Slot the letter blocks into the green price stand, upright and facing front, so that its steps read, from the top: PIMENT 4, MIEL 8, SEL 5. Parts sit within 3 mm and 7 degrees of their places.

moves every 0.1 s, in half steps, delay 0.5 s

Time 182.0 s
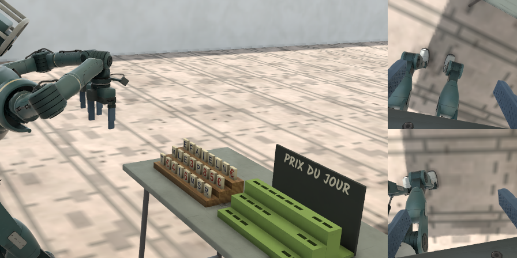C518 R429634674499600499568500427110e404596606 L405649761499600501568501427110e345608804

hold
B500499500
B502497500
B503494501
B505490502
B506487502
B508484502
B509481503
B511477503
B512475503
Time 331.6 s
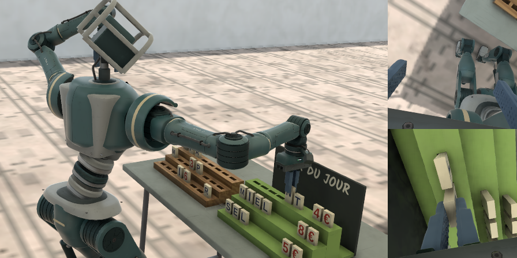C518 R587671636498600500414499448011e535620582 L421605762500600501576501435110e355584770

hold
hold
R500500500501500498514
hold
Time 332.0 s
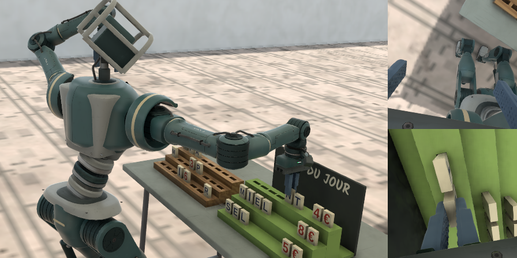C518 R587673636498600500414499448011e535620582 L421605762500600501576501435110e355584770

R500498500500500500500
hold
hold
R500498500
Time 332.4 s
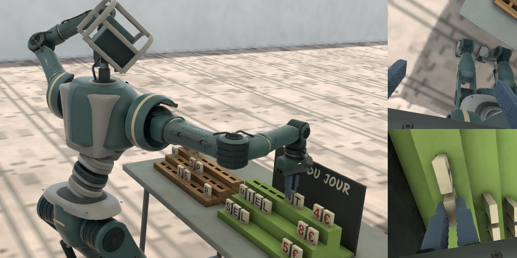C518 R587674636499600500414499448011e535620582 L421605762500600501576501435110e355584770

R500492500
R499474502
R496456505
R486448525
R473454548
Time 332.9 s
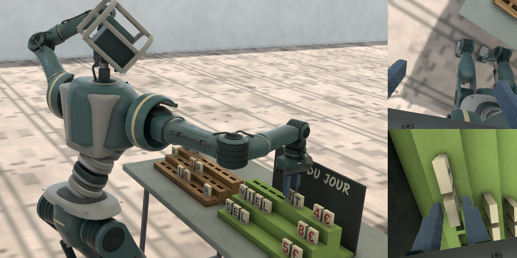C518 R587673636499600500414499448025e535620582 L421605762500600501576501435110e355584770

R459470573
R447486593
R440498601
R440500603
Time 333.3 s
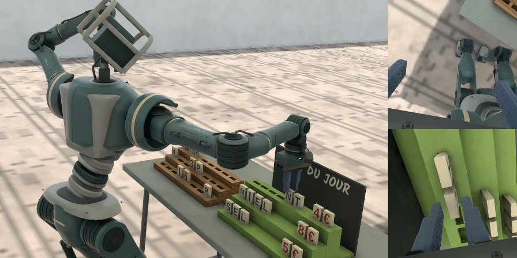C518 R586667637499600500414499448025e535619583 L421605762500600501576501435110e355584770

R440500601502500501500e538490555 Le500500500
R438500600
R440498601
R440502603
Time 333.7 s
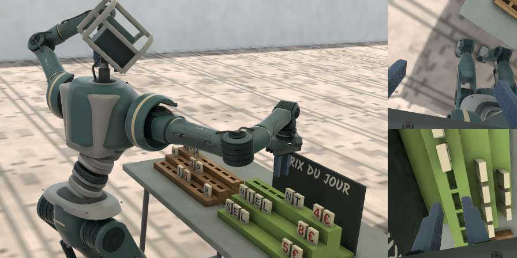C518 R577661653499600500414499448025e541619589 L421605762500600501576501435110e355584770

R440502603
R438500600
R438500600e524486595
R440500601
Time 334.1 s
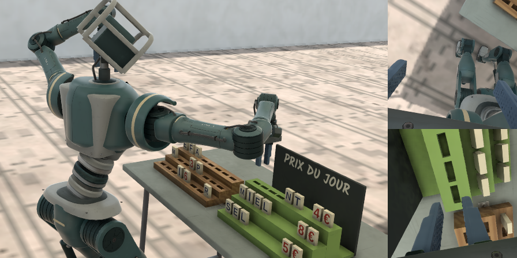C518 R564661673500600500414500448025e549617603 L421605762500600501576501435110e355584770

R440500601
R440500601
R441500599
R440500601
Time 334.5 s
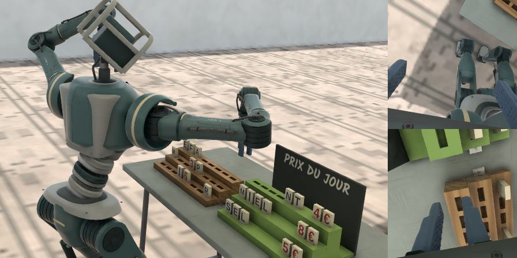C518 R552661695500600499414500448025e556615623 L421605762500600501576501435110e355584770

R440500601e476488608
R438500600
R440498601
R441500599
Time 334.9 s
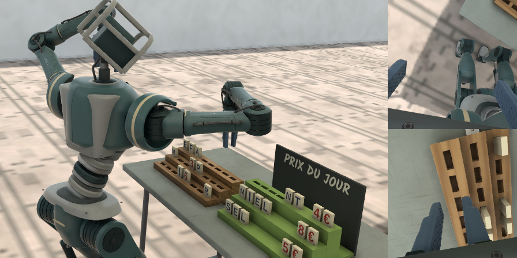C518 R539661716500600499414500448025e557613646 L421605762500600501576501435110e355584770

R441502599
R441504599
R441510599
R443520598
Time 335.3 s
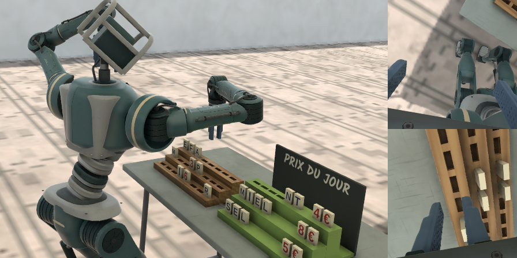C518 R526661737501600499414500448025e550611669 L421605762500600501576501435110e355585770

R451540586
R460558571
R473572548
R486578527501500498500
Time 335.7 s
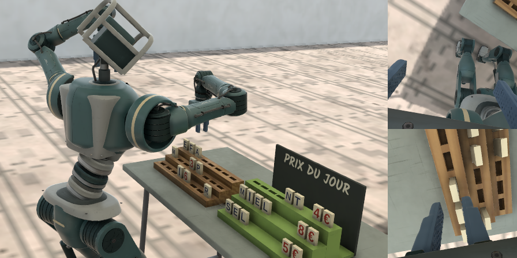C518 R513662758500600499414500448025e536612690 L421605762500600501576501435110e355585770

R497566511
R501546504
R502524501
hold
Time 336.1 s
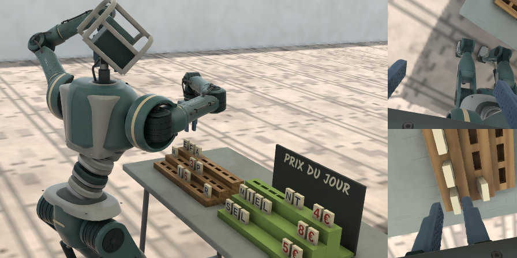C518 R503671775500600499414500448025e521618703 L421605762500600501576501435110e355585770

hold
hold
R499500498500500500475
R497500497
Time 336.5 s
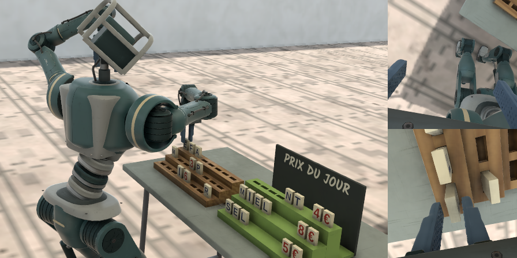C518 R502683777501600499414500449025e518623704 L421605762500600501576501435110e355585770

hold
hold
R500496500
R500488500
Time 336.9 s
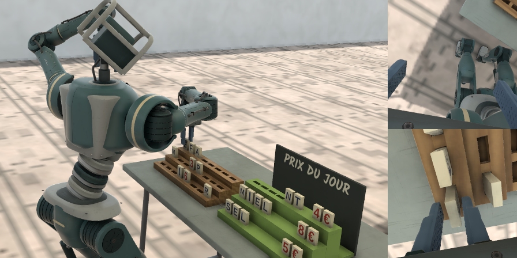C518 R502683777501600499414500449020e519623704 L421605762500600501576501435110e355585770

R500470500
R500452500
R500428500
R504414495
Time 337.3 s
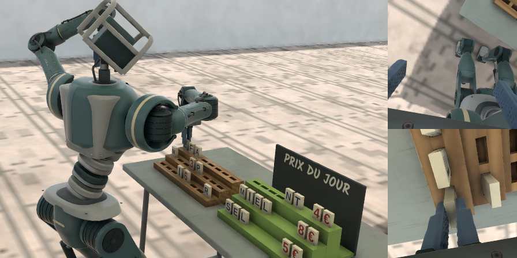C518 R502683777501600499414500449011e519623704 L421605762500600501576501435110e355585770

R515420477
R527440458
R541466433499500502500
R551486415
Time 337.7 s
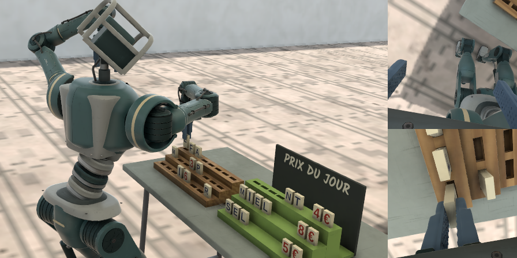C518 R502673777501600499414501448011e519618704 L421605762500600501576501435110e355585770

R558496405
R559500403
R556502404
R556502404
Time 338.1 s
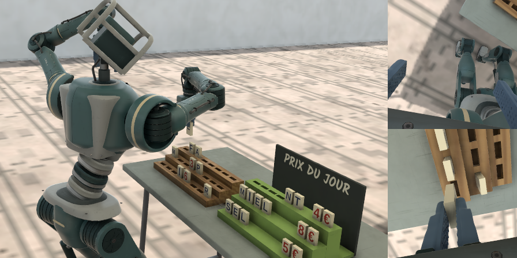C518 R507660768501600500414501448011e529611697 L420605762500600500576500435110e355585770

R558500405
R559500403499500502500
R558500405e536502396
R558500405e527502397
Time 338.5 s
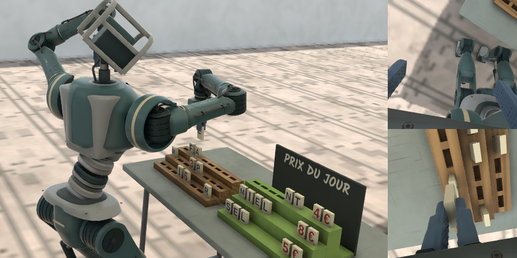C518 R519660748501600500414501448011e545611678 L421605762500600500576500435110e355585770

R558500405e519502397
R557502402e511506395
R558500405
R559500403
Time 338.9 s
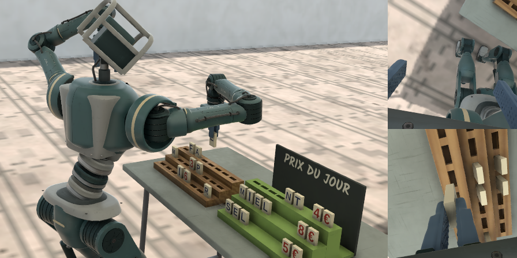C518 R531660728500600500414500448011e555612657 L421604762500600500576500434110e355585770

R558500405
R558500405
R558498405
R557498402
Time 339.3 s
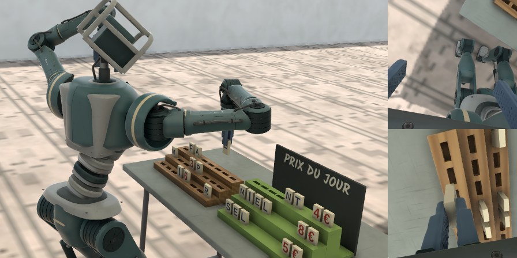C518 R543660708500600500414500448011e557613634 L421605762500600500576500435110e355584770

R556500404
R558500405
R559500403
R559502403
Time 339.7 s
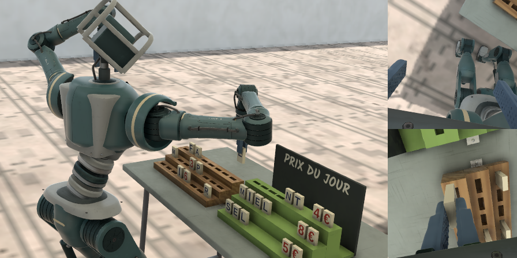C518 R555660688499600500414499448011e554616613 L421605762500600500576500435110e355584770

R558508405498500499500
R555514408
R545522420
R536530438499500498500
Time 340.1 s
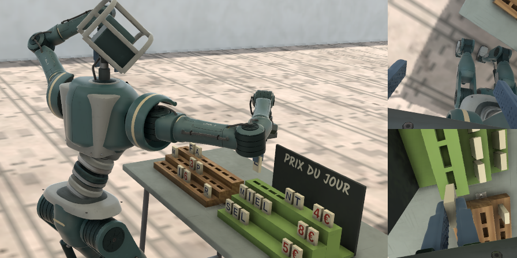C518 R567660668499600500415499448011e546618597 L421605762500600500576500435110e355584770

R522534463
R509530484
R503516497
hold
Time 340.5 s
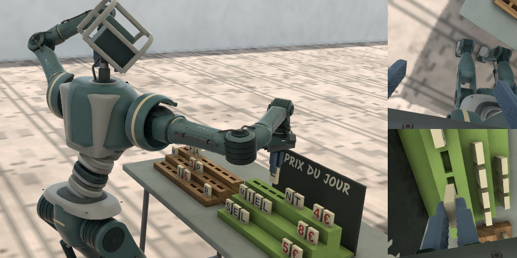C518 R578663649498600500415498448011e539619587 L421605762500600501576501435110e355584770

hold
hold
R500502500
R500504500
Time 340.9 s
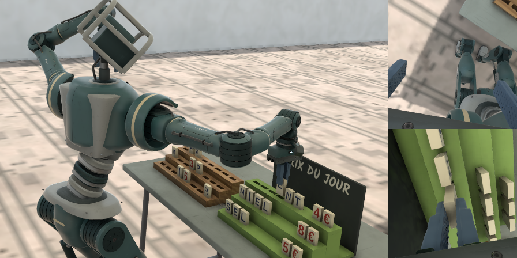C518 R581668645499600500414499448011e537619584 L421605762500600501576501435110e355584770

R500508500
R500510500
R500510500
R500510500
R500510500
R500510500
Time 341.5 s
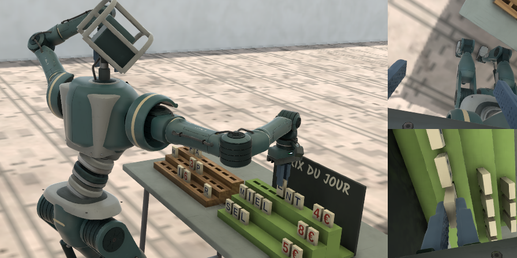C518 R582669645499600500415499448011e537619584 L421605762500600501576501435110e355584770

R500510500
R500510500
R500508500
hold
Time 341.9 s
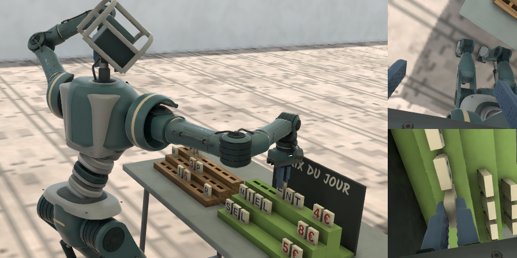C518 R581671645499600500414499448011e537619584 L421605762500600501576501435110e355584770

hold
hold
R500500500500500500514
hold
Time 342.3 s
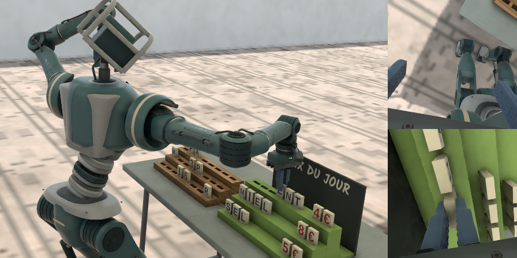C518 R582673645499600500414499448011e537619584 L421605762500600501576501435110e355584770

hold
hold
R500498500
R500494500
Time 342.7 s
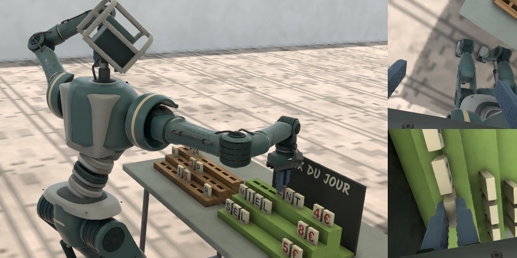C518 R582674645499600500414499448015e537619584 L421605762500600501576501435110e355584770

R499480502
R498462501
R492448514
R480442532
R463454554
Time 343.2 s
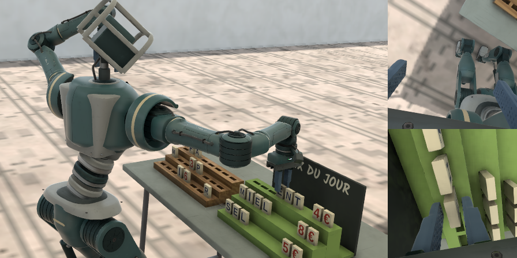C518 R582673645499600500414499448025e537619584 L421605762500600501576501435110e355584770

R446474574
R438492588501500502500
R435502591
R434506593e536490555 Le502500501
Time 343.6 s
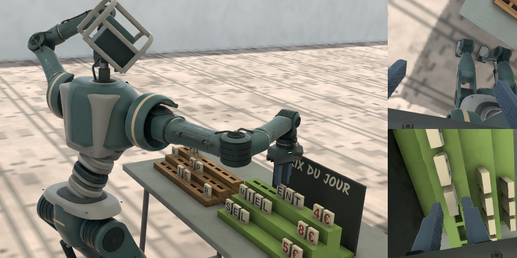C518 R580665646499600500415499448025e538619586 L421605762500600501576501435110e355584770

R434508593
R434506593
R433508590
R433506590
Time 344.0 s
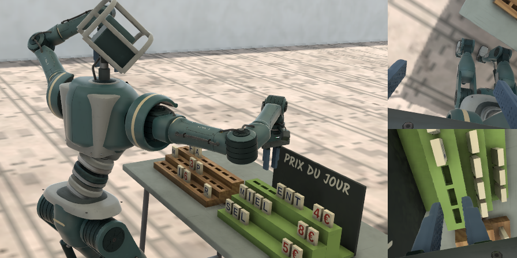C518 R569660662499600500415499448025e544619594 L421605762500600501576501435110e355584770

R433506590e527488590
R432506592
R435506591
R435506591
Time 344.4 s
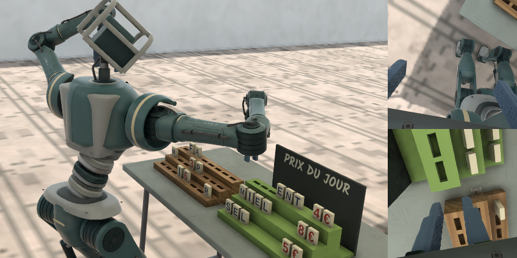C518 R555662681499600499415499448025e552616609 L421605762500600501576501435110e355584770

R435506591
R435506591e492490608
R433508590
R433506590
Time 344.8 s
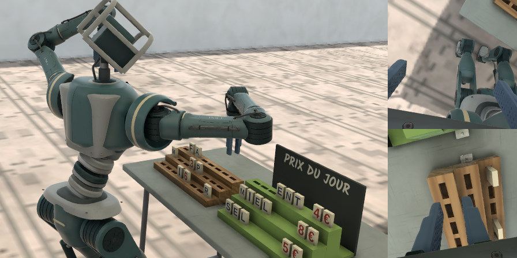C518 R541663700500600499414499448025e557614629 L421605762500600501576501435110e355584770

R435506591
R435506591
R435506589
R435508589
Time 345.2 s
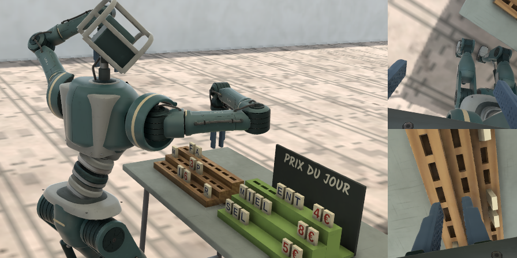C518 R528664719500600499414499448025e556613652 L421605762500600501576501435110e355585770

R435510591
R435516589
R436526587
R445542577
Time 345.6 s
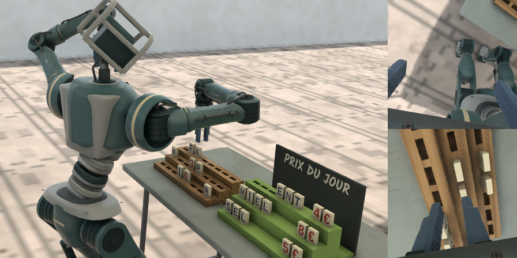C518 R514665738500600499414500448025e548613674 L421605762500600501576501435110e355585770

R453560565
R467570546
R484576526
R495566511
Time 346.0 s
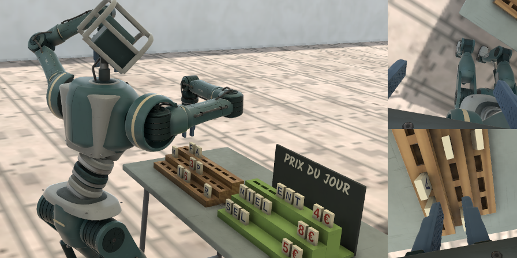C518 R500668756500600499414499448025e534615693 L421605762500600501576501435110e355585770

R499550502
R500528500
R502512501
hold
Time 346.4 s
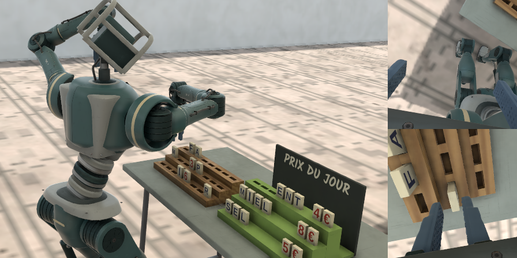C518 R490680769500600499414499448025e523623702 L420605762500600501576501435110e355585770

hold
R500500500500500500475
hold
hold
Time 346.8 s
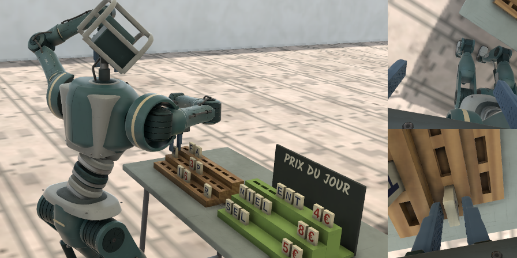C518 R490689770500600500414500448025e522626702 L421605762500600501576501435110e355585770

hold
hold
hold
hold
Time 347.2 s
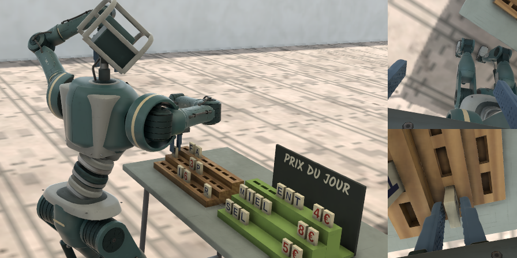C518 R490690770500600500414500448012e522626702 L421605762500600501576501435110e355585770

R500496500
R501488498
R502470499
R506454495
R517440478
R532438457
R549448435
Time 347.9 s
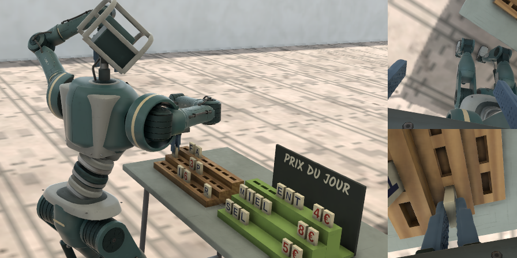C518 R490689770500600500414500448011e522626702 L421605762500600501576501435110e355585770

R557462421
R564476413
R565484409
R567488410
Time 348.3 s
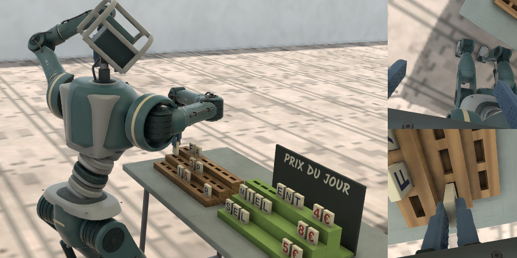C518 R493679766500600500414500448011e528620698 L420605762500600500576500435110e355585770

R567488410e554486406
R567488410
R567490410
R567490410
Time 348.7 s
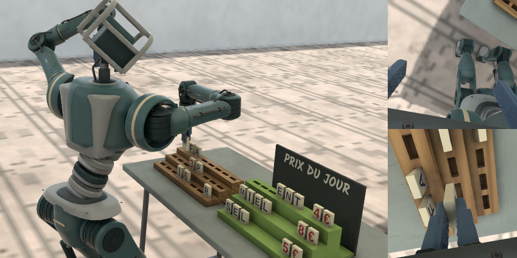C518 R505672750500600500414500448011e543616681 L421605762500600500576500435110e355585770

R567488410
R565488409
R567490410
R567490410
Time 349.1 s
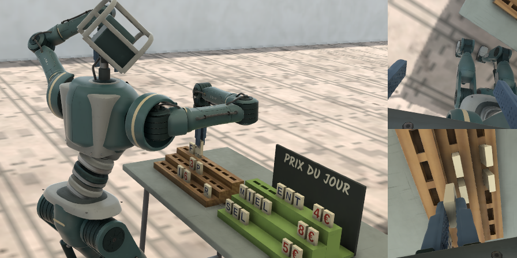C518 R519669731500600500414500448011e554615661 L421605762500600501576500434110e355584770

R567488410
R567488410
R567488410
R567490410
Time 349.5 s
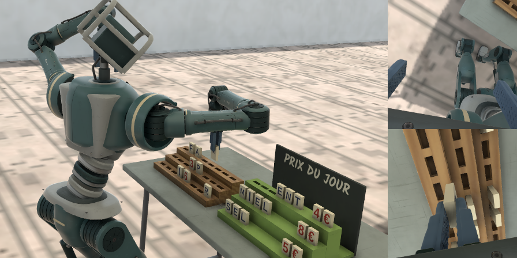C518 R533667712500600500414500448011e557615638 L421605762500600500576500435110e355584770

R568490408
R567490410
R567490410
R567496410
